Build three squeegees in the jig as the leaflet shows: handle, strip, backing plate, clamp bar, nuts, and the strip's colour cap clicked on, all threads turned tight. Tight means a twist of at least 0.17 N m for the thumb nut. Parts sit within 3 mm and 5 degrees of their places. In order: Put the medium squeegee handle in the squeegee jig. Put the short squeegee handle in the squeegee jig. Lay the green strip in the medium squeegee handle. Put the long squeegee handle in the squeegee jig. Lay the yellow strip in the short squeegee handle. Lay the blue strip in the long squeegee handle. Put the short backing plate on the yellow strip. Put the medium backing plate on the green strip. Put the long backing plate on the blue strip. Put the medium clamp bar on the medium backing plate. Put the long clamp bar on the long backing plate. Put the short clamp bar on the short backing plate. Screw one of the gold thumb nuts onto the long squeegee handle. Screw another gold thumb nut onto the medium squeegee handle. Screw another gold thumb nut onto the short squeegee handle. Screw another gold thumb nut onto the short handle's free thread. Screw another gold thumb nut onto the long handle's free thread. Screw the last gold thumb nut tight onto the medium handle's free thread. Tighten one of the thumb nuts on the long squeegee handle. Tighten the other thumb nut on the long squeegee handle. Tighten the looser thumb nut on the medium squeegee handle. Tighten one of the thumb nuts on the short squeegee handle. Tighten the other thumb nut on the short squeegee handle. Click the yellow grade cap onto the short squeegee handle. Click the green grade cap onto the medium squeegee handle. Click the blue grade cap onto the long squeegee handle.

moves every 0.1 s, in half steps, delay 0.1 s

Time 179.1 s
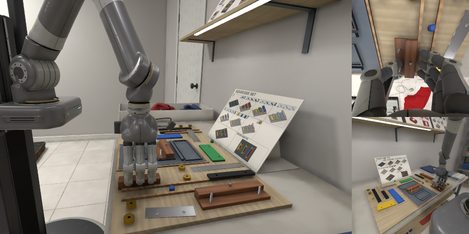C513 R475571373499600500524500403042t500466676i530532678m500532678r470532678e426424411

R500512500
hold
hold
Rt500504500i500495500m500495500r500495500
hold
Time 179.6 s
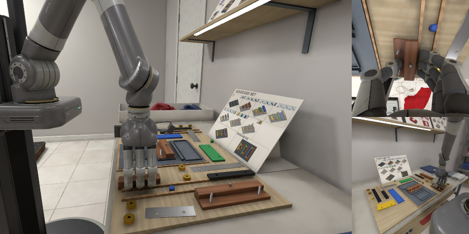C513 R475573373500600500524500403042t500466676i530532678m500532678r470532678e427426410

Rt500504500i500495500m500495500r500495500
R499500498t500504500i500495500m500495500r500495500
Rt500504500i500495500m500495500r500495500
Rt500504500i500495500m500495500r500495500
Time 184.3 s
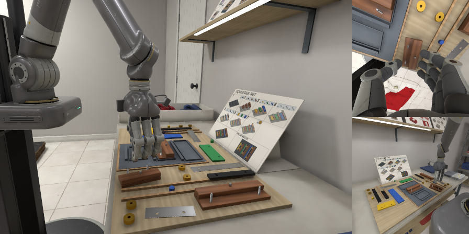C513 R475558381500600500552500415042t500466676i530532678m500531678r470532678e413417415

R501538487499508498500
R500520500
hold
R500500500500500500500
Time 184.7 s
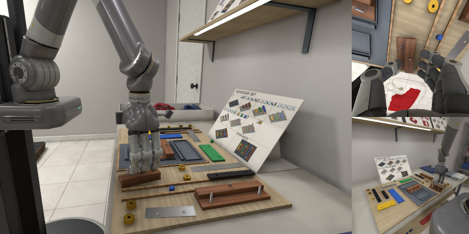C513 R475564378500600500545500411042t500466676i530532678m500531678r470532678e420420412

hold
hold
hold
hold
R498512501
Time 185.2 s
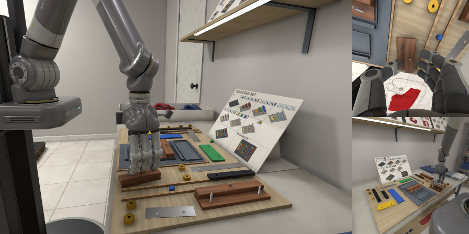C513 R475564378500600500545500411042t500466676i530532678m500531678r470532678e420420412

R500524503
R501530502
R500530500
R500526500
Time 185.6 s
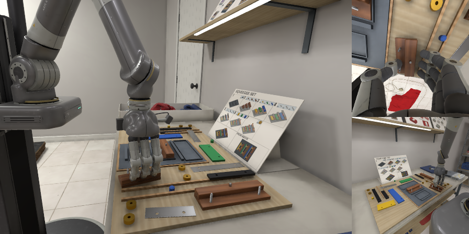C513 R475569378500600500545500411042t500466676i530532678m500531678r470532678e423422411

R500520500
R500510500
R500502500
R500500500498502501500
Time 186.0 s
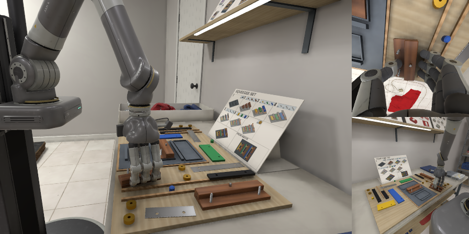C513 R475573378500600500545500411042t500466676i530532678m500531678r470532678e426424410

hold
R500500500500500500500
hold
hold
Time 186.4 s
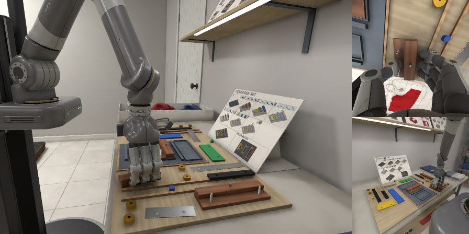C513 R475573378500600500545500410042t500466676i530532678m500531678r470532678e426424411

Rt500504500i500495500m500496500r500495500
Rt500505500m500495500
Rt500505500i500495500m500495500r500495500
Rt500505500i500495500m500495500r500495500
Rt500505500i500495500m500495500r500495500
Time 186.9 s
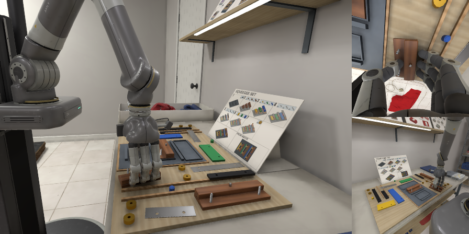C513 R475573378500600500545500410034t500470676i530528678m500527678r470527678e426424411

Rt500501500i500495500m500495500r500495500
R500502500i500499500m500499500r500499500
Rt500506498i500497499m500497499r500497499
Rt500512496i500495498m500495498r500495498
Rt500516494i500493497m500493497r500493497
Rt500515495
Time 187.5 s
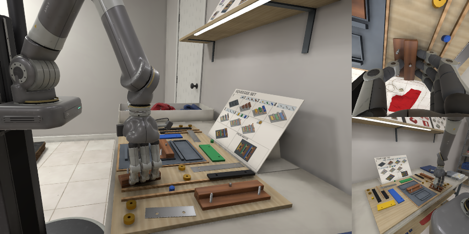C513 R475573378500600500545500410028t500473676i530523678m500524678r470524678e426424411

Ri500493498m500493498r500493498
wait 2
R500490500
R501480502
R499462506499496498500
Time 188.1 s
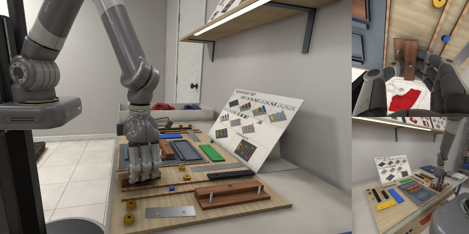C513 R475572378500600500545500410027t500473675i530524678m500524678r470524678e425424411

R498452514500488500500
R492466540500466500500
R488488568500444500500
R487498584500434503500
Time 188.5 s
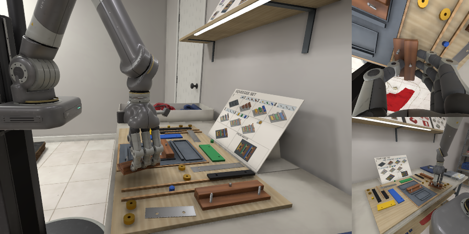C513 R474564385500600500561500421027t500473675i530524678m500524678r470524678e418419414

R488500585500432503500
R487500584500430500500
R485500585503430500500
R485498585501432502500
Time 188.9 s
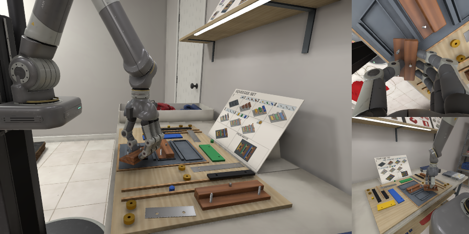C513 R471564404500600499593500463027t500473675i530524678m500524678r470524678e413416418

R485500582500432500500
R488500578500436500500
R489500570501444502500
R493510545501464502500
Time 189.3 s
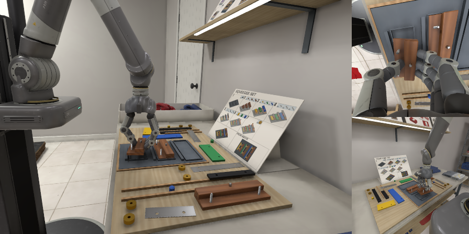C513 R468564422500600499599500513027t500473675i530524678m500524678r470524678e410415422

R495520521501482502500
R497516507
R500504503502500499500
hold
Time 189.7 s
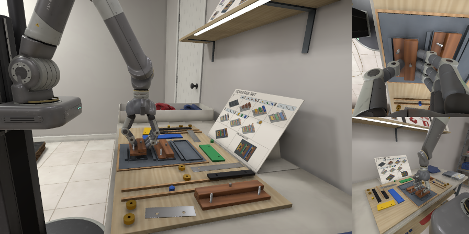C513 R467567426499600499597501526027t500473675i530524678m500524678r470524678e413416424

hold
R500500497
hold
hold
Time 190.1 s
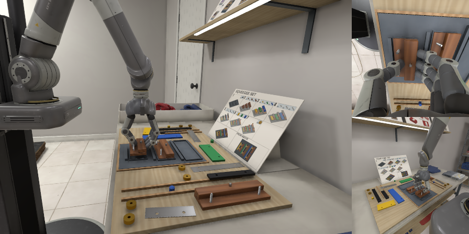C513 R467567426500600499597500526027t500473675i530524678m500524678r470524678e412416423

hold
hold
R500506500
R502512499
R502514499
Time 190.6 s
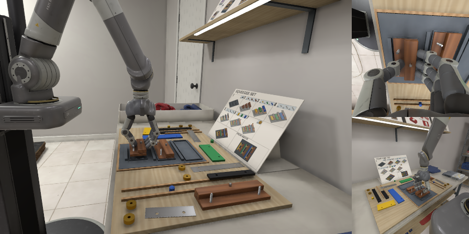C513 R467568426500600499597500526027t500473675i530524678m500524678r470524678e413416423

R502512499
R502510499
R500508500
R500506500
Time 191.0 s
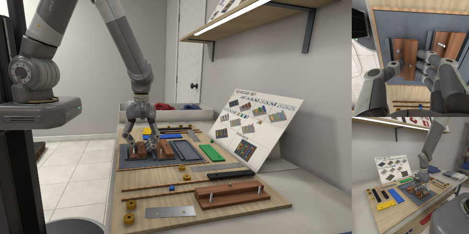C513 R467571426500600499597500526027t500473675i530524678m500524678r470524678e416417423

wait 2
Rt500510497i500494498m500494498r500494498
Rt500503499i500498499m500498499r500498499
Rt500499500i500501500m500501500r500501500
Rt500498500i500502500m500502500r500502500
Rt500497500i500503500m500503500r500503500
Rt500496500i500504500m500504500r500504500
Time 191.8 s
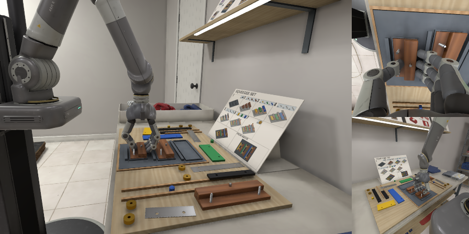C513 R467571426500600499597500526030t500472675i530525678m500525678r470525678e416418423

hold
Rt500497500
hold
Rt500498500
hold
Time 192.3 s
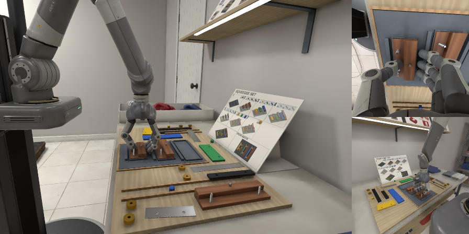C513 R467571426500600499597500526038t500467675i530529678m500529678r470529678e416418423

hold
R500492500
R500480500
R497466500t500501500i500502500m500501500r500501500
R498458501
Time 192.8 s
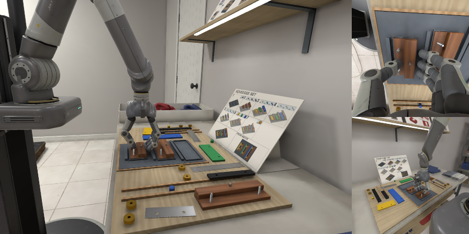C513 R467568426500600499597500526039t500467675i530529678m500529678r470529678e414417423

R500464500
R502476499m500501500r500501500
R502490499
hold
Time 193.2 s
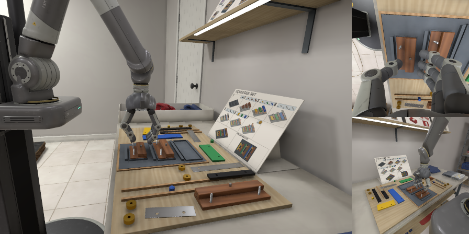C513 R467562426500600499597500526039t500468675i530531678m500530678r470530678e408414423

R500500500t500500501
hold
Rt500499501i500501500m500501500r500501500
Rt500491503i500513503m500509502r500513503
Rt500472506i500540504m500528505r500538504
Rt500453503i500571492m500546503r500574490
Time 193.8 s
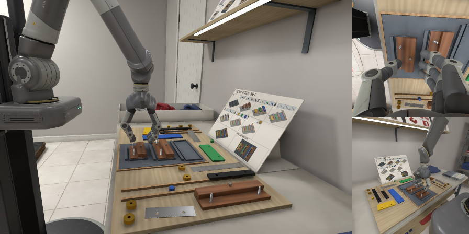C513 R467562426500600499597500526049t500463678i530538680m500535679r470538680e407414423

Rt500449497i500575479m500548498r500577477
Rt500464495i500554476m500534495r500554477
Rr500524486
Rt500490497i500511491r500510492
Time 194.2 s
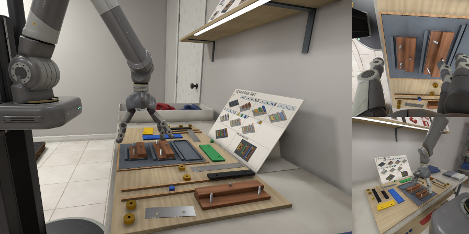C513 R467562426500600499597500526151t500413678i530618662m500587680r470619662e407414423

Rt500496498i500504496
R500498500t500503499m500497500
R503488500500504500500t500512499m500489499r500503497
R508480501500512500500
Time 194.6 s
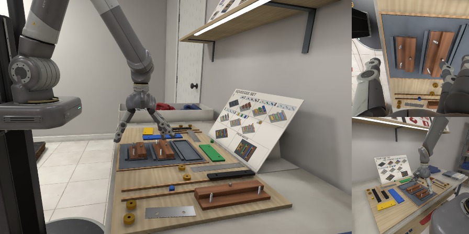C513 R467561426500600499597500525152t500411677i530624657m500588679r470621660e407414423

R525486504501532502500t500509499m500490499
R544494506501552502500t500508500m500489500
R546500506500556500500t500508500m500488500
R541500505500552500500t500507500m500488500
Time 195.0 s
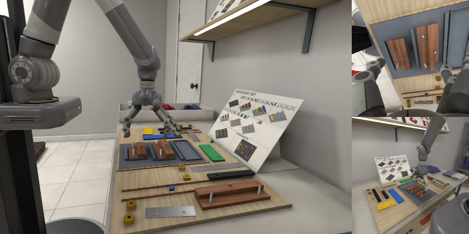C513 R474559427499600500600501496126t500423676i530624657m500573678r470621661e409414424

R536500506500550500500t500506499m500488500
R538500505499548498500t500506499m500488500
R538502505499548498500t500507499m500488500
R538500505500548500500t500509500m500488500
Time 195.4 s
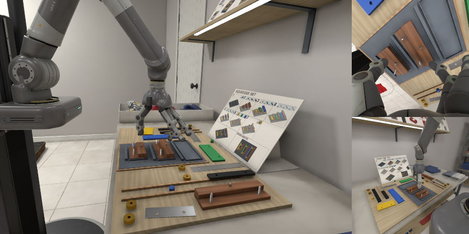C513 R483559428499600500591501458104t500430676i530624657m500558678r470621661e415417427

R538500505500548500500t500509500m500488500
R540500503499548498500t500510500m500488500
R538500505499548498500t500510500m500488500
R539500506500548500500t500510500m500488500
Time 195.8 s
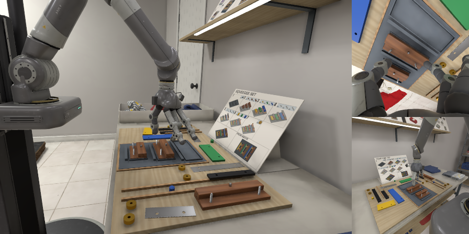C513 R491559429499600500569500427080t500440676i530624657m500544678r470621661e420420430

R538500505502548499500t500509500m500488500
R538500505500548500500t500511500m500495500
R538498505499548498500t500512500m500495500
R538500505499548498500t500512500
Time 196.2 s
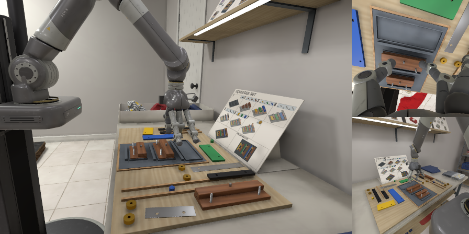C513 R500559430499600500537501407058t500451676i530624657m500532678r470621661e426424434

R538500505500548500500t500512500
R538500505500548500500t500512500e523518511
R538500505499548498500t500507499i500498502m500488497r500503498
R538500505499548498500t500503500i500501500m500499500r500504496
